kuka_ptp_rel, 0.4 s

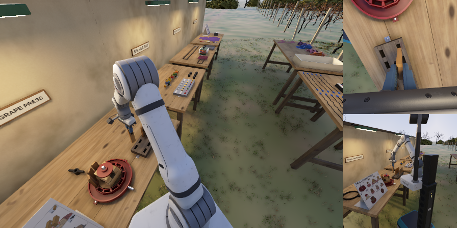R joints -7 33 103 0 43 -107, 593 61 226, 1 0 -100, 92 39 1, 11. Torso joints 605. Base. Camera -4 108 844, 64 -38 -67, -50 -86 0

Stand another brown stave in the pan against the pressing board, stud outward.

PTP_REL {A1 -9.70, A2 -7.28, A3 5.05, A4 -0.07, A5 2.55, A6 31.84}
GRIP(0.0)
